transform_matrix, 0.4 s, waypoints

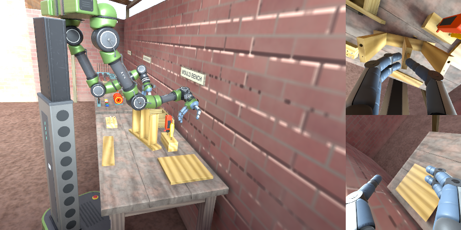R 474 -494 321, -65 -49 -58, -35 87 -35, 94, tips 0 -56 145, 12 55 147, -12 55 147. L 504 -26 299, 0 0 -100, -1 -100 0, 8, tips 0 13 146, 12 -12 147, -12 -12 146. Base. Camera -457 -1317 745, 66 68 -31, 73 -67 8
right matrix: -0.671 -0.352 -0.653 0.474 0.023 0.870 -0.493 -0.494 0.741 -0.346 -0.575 0.321; gripper: 0.094; thumb: 0.000 -0.056 0.145; index: 0.012 0.055 0.147; middle: -0.012 0.055 0.147
left matrix: 1.000 -0.009 0.001 0.504 -0.009 -1.000 -0.002 -0.026 0.001 0.002 -1.000 0.299; gripper: 0.008; thumb: 0.000 0.013 0.146; index: 0.012 -0.012 0.147; middle: -0.012 -0.012 0.146
base: 0.000 0.000 0.000

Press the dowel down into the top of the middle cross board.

right matrix: -0.671 -0.352 -0.653 0.473 0.024 0.870 -0.493 -0.494 0.741 -0.346 -0.575 0.321; thumb: 0.000 -0.057 0.146
left matrix: 1.000 -0.009 0.000 0.502 -0.009 -1.000 -0.002 -0.025 0.000 0.002 -1.000 0.292; thumb: 0.000 0.013 0.145
